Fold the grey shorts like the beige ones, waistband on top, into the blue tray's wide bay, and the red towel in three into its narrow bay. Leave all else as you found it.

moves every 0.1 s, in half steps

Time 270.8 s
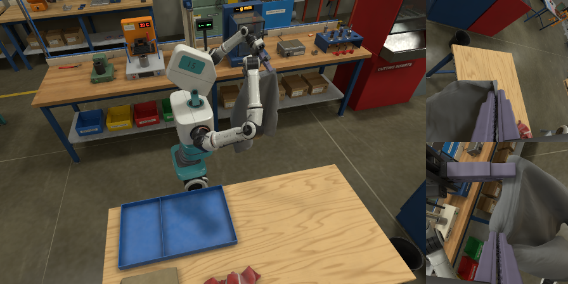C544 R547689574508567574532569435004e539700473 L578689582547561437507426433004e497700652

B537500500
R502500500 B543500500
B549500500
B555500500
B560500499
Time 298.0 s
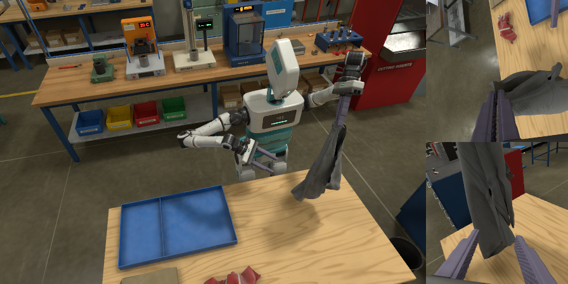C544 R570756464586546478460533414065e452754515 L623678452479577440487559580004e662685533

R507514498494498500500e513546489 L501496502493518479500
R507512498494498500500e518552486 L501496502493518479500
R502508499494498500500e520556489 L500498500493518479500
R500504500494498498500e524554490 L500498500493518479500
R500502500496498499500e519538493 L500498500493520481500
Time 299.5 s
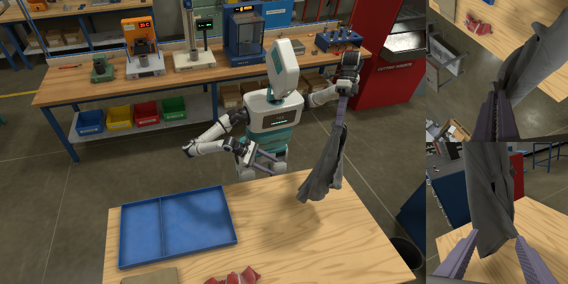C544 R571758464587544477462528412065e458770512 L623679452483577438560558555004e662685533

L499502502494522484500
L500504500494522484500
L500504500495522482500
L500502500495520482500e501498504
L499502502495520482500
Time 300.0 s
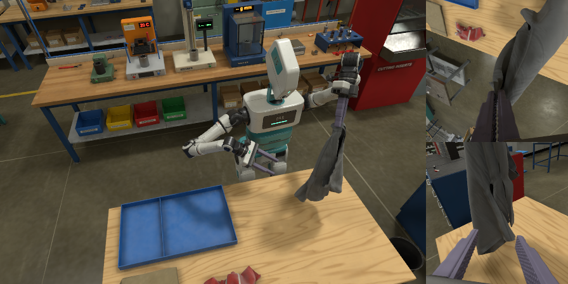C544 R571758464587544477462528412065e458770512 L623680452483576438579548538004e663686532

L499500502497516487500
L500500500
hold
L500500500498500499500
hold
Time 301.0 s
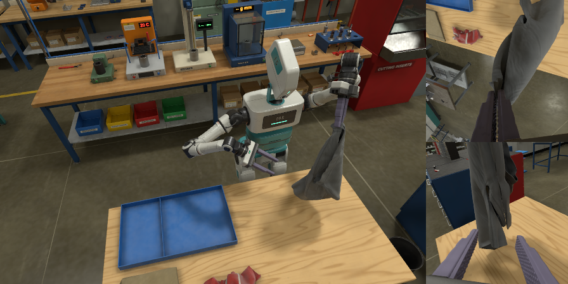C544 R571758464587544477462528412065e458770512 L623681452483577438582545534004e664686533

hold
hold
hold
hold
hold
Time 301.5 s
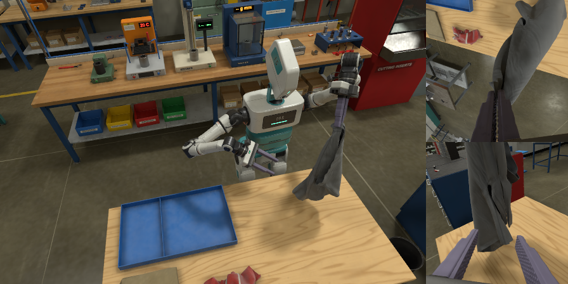C544 R571758464587544477462528412065e458770512 L623681452483577438582545534004e664686533

hold
hold
hold
hold
hold
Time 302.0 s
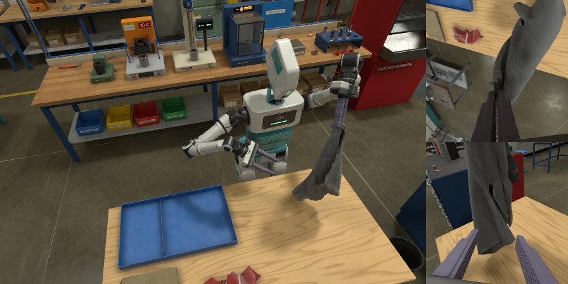C544 R571758464587544477462528412065e458770512 L623681452483577438582545534004e664686533

hold
hold
hold
hold
hold
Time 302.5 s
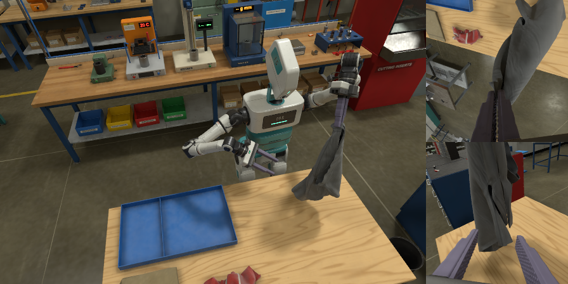C544 R571758464587544477462528412065e458770512 L623681452483577438582545534004e664686533

hold
hold
hold
hold
hold
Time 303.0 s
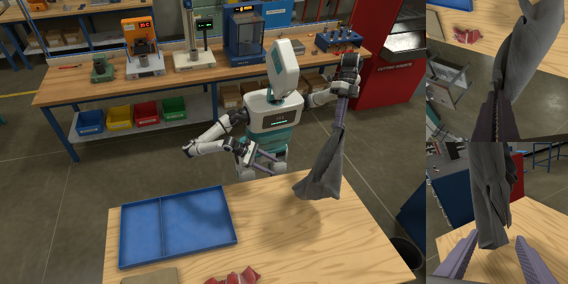C544 R571758464587544477462528412065e458770512 L623681452483577438582545534004e664686533

hold
hold
hold
R493498496511504499500 L495498503501504498500
R486496490523508498500 L492498506499508496500
R485496488530508498500 L490498508500508494500
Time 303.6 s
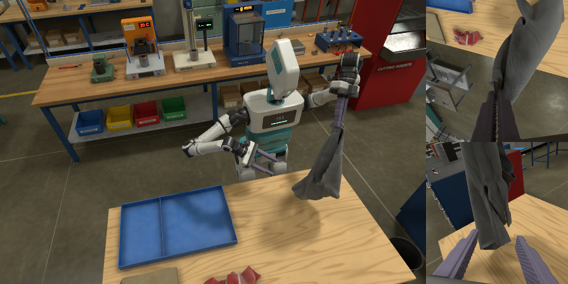C544 R569758463587545478460536416065e458769512 L622681452483577438584544532004e663686533

R484498489530508498500 L492498508500508494500
R484498489530508498500 L492498508499510496500
R486496490530508498500 L491500510499510496500
R486496490528508497500 L492500508500508494500
R486498490528508497500 L492498508500508494500
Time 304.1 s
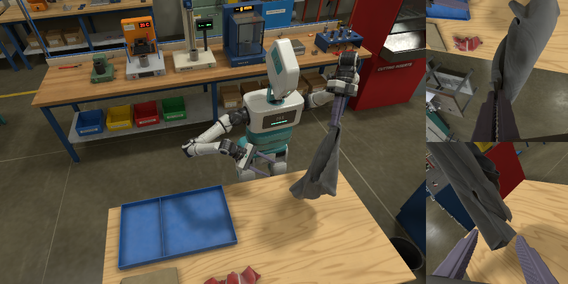C544 R565757460586548485455558432065e458766509 L620681454482578440588540525004e663686532

R486498490530508498500 L490498508500510494500
R489496489530508498500 L490498508500510494500
R489496489528508497500 L492498508501508496500
R488498491528508497500 L492498508499508496500
R488498491528508497500 L492500508500508494500
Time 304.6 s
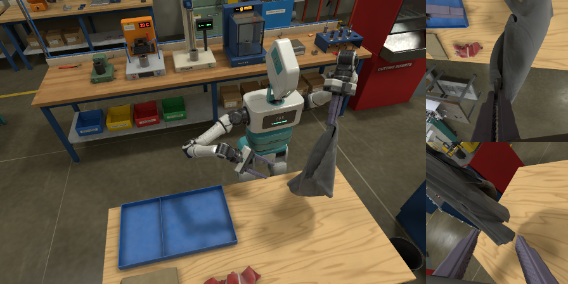C544 R562756457587549492453575455065e459765507 L617681456480579442592536517004e661685532

R490498491530508498500 L492500506500508494500
R490498491530510498500 L492498506499510496500
R492498492527508499500 L492498508499510496500
R492498492527508499500 L492498508500508494500
R492500492530508498500 L492498508500508494500
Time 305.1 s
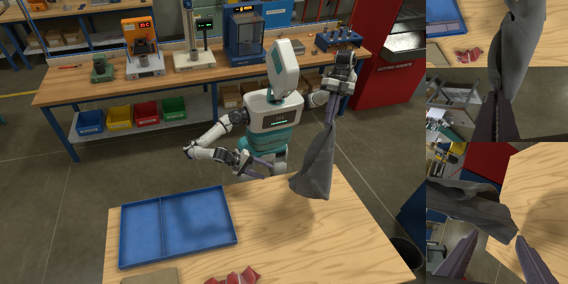C544 R559756455587549499451585481065e461764504 L615681458480580443595531510004e660685532

R492500492530508498500 L492498508500508494500
R496500493528508497500 L492498508499510496500
R496498493527508499500 L492498506499510496500
R496500493529508502500 L492500506501508496500
R496500493528508504500 L492498506501506496500
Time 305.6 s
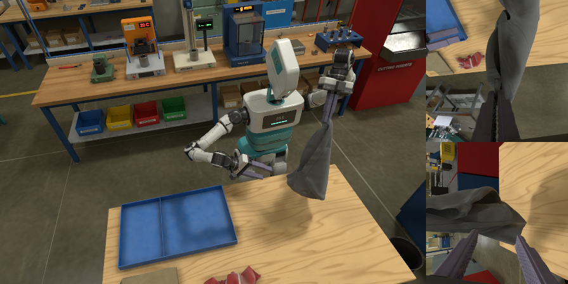C544 R558756452588548505452587509065e463764501 L613681460479581445596526502004e658685532

R495500495528508505500 L492498508499508496500
R496500493529508506500 L492498508497508495500
R496500493529508506500 L494498507499508496500
R496500493528506505500 L492498506499508496500
R496500493528506505500 L490500508499508496500
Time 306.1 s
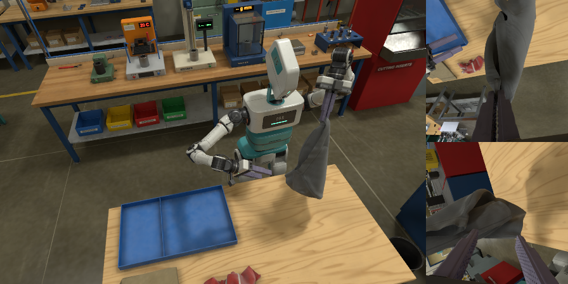C544 R557756450586550513449578535065e467762496 L611681462478582447597523495004e657684532

R496500493528508505500 L492500508499508496500
R498500493528508505500 L494498507499508496500
R497500495529508506500 L492498506499508496500
R498498493529508506500 L492498506501508496500e495492505
R498500493528508505500 L492498506501506496500e494492507
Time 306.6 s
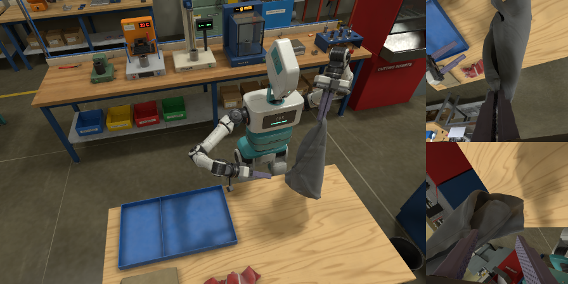C544 R556756448584550521448562559065e470761492 L608681463478583448597519488004e656683532

R497500495528506505500 L494498507499506496500
R497500495528506505500 L492500508499508496500
R498500493528508505500 L492498506499508496500
R498500493529508506500 L492498506499508496500
R500500494529508506500 L492498506499508496500
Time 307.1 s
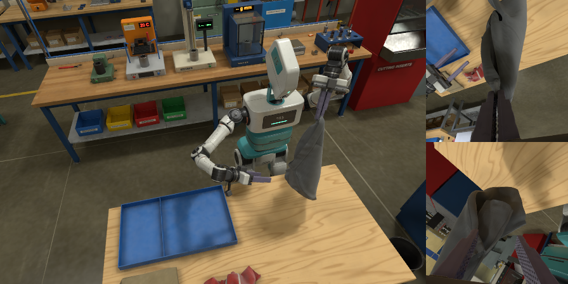C544 R555756447583548528450541576065e474760488 L606681465478584450597515482004e654683533

R500500494528508505500 L492498506499508496500
R500500494528508505500 L494498507499508496500
R499500496528506505500 L494498507499508496500
R501500496528506505500 L494498507499508496500
R502498494528508505500 L492500506499508496500
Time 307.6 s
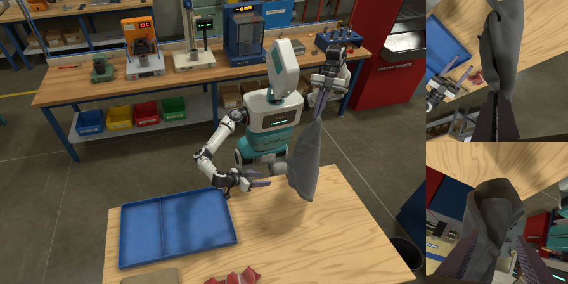C544 R555756445583544535454516587065e478759485 L604681467477584451596511474004e653682533

R500500494528508505500 L492500506499506498500
R501500498516504502500 L495498505501504498500
R500500500
R500500500500500500500 L500498500
hold
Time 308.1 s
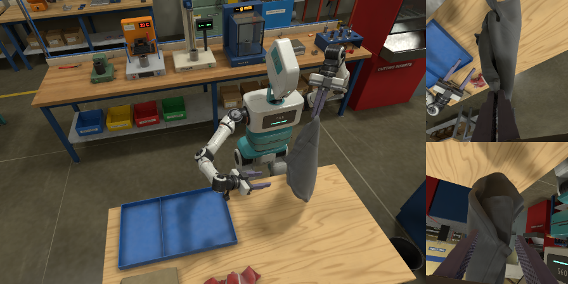C544 R555756444583541538457504590065e479759484 L603681468477585453595509471004e652682533

hold
hold
hold
hold
hold
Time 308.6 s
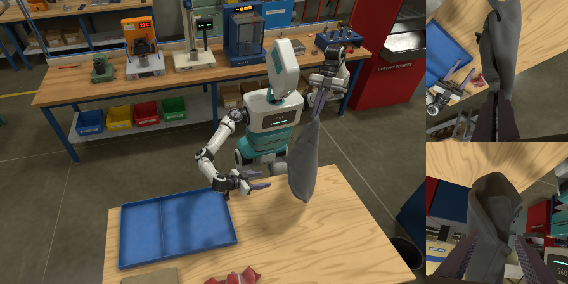C544 R555756444583541538457504590065e479759484 L603681467477585452595509471004e652682533

hold
hold
hold
hold
hold
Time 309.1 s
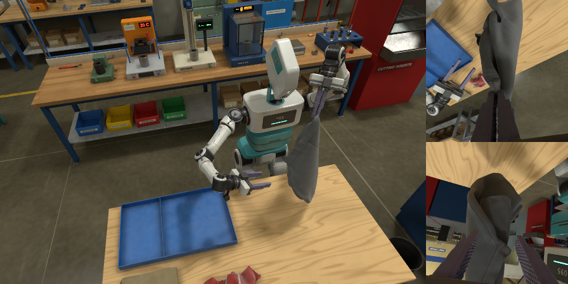C544 R555756444583541538457504590065e479759484 L603681467477585452595510471004e652682533

hold
hold
hold
hold
hold
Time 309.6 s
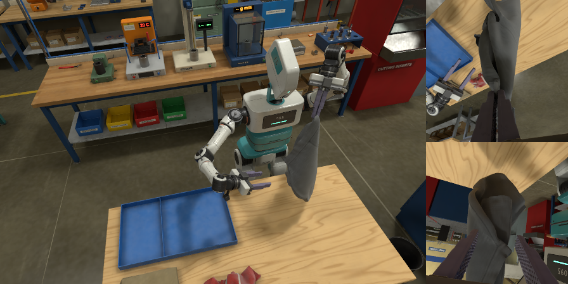C544 R555756444583541538457504590065e479759484 L603681467477585452595510471004e652682533

hold
hold
hold
hold
hold
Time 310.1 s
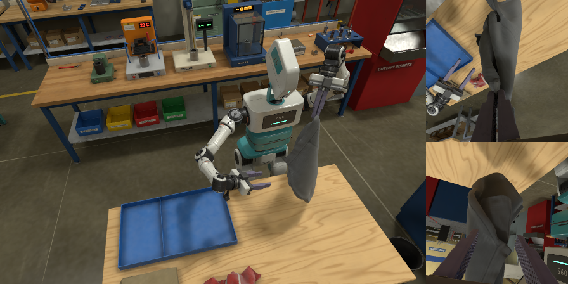C544 R555756444583541538457504590065e479759484 L603681467477585452595510471004e652682533

hold
hold
hold
hold
hold
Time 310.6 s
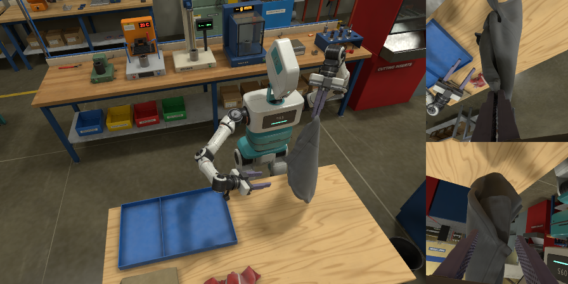C544 R555756444583541538457504590065e479759484 L603681467477585452595510471004e652682533

hold
hold
hold
hold
hold
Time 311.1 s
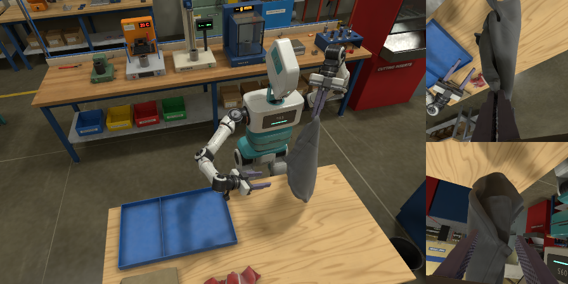C544 R555756444583541538457504590065e479759484 L603681467477585452595510471004e652682533

hold
hold
hold
hold
hold
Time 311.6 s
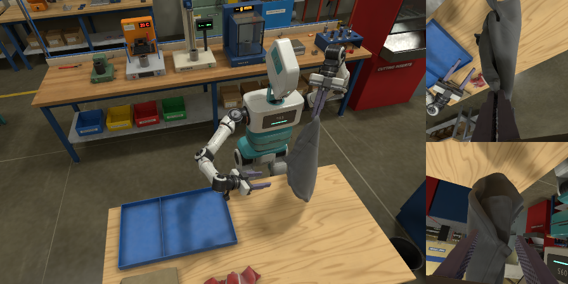C544 R555756444583541538457504590065e479759484 L603681467477585452595510471004e652682533

hold
hold
hold
hold
hold
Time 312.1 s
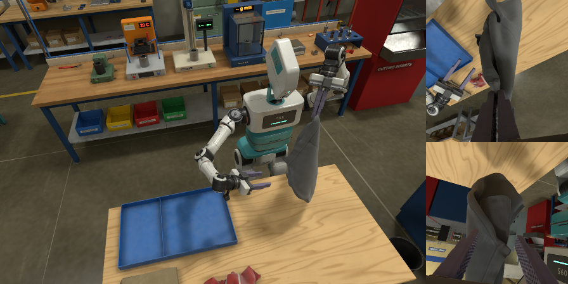C544 R555756444583541538457504590065e479759484 L603681467477585452595510471004e652682533

hold
hold
hold
hold
hold
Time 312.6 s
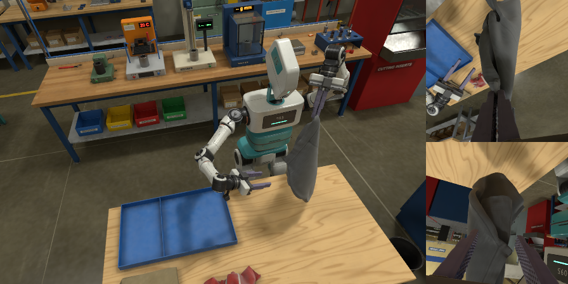C544 R555756444583541538457504590065e479759484 L603681467477585452595510471004e652682533

hold
hold
hold
hold
hold
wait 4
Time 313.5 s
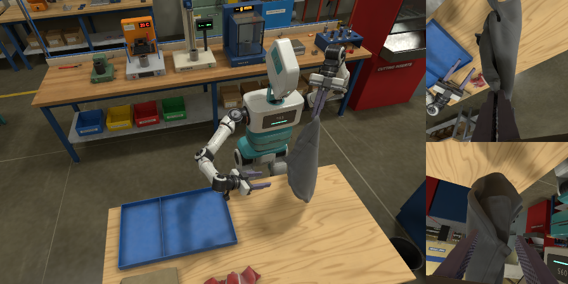C544 R555756444583541538457504590065e479759484 L603681467477585452595510471004e652682533

hold
hold
hold
hold
hold
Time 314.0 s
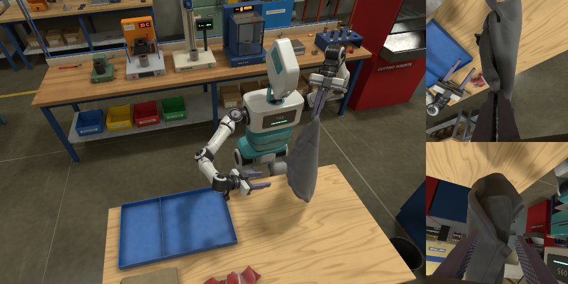C544 R555756444583541538457504590065e479759484 L603681467477585452595510471004e652682533

hold
hold
hold
hold
hold
hold
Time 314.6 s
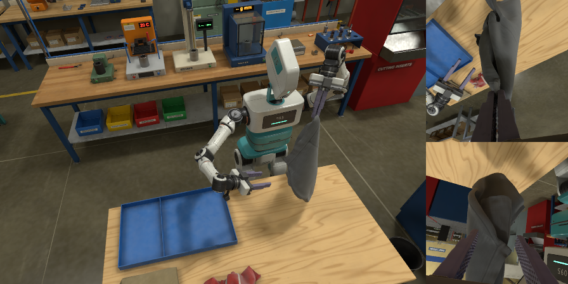C544 R555756444583541538457504590065e479759484 L603681467477585452595510471004e652682533

hold
hold
hold
hold
hold
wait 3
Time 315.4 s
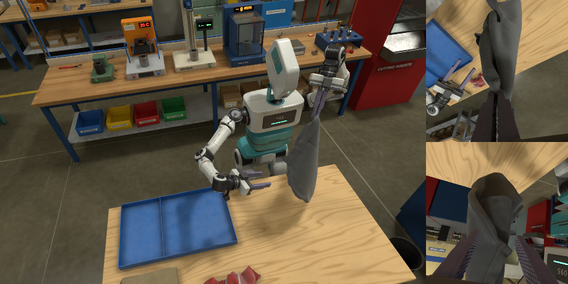C544 R555756444583541538457504590065e479759484 L603681467477585452595510471004e652682533

R504494507500510500500 L505498495498498501500
R511488513502518501500 L511498489497496503500
R514486518502520501500 L514498487497496503500
R516486519501520498500 L516498486497494503500
R514486518501520498500 L516500486497494503500
